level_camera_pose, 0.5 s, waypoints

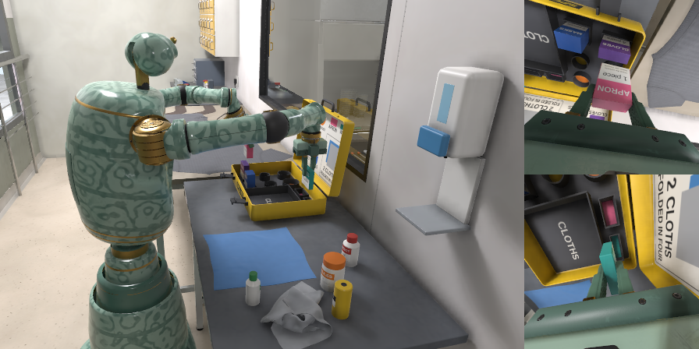R 181 509 1274, 1 100 1, 97 -1 26, 17. L -41 482 1523, 41 91 12, -26 -1 96, 56. Base. Camera 663, 1 38 93, 100 -3 0
R545627569501600501597499526017 L490620631541591512474499596056 B500500500

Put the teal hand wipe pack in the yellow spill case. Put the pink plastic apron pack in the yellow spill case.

R548628569501600500597499526013 L490620631541591512474499596051
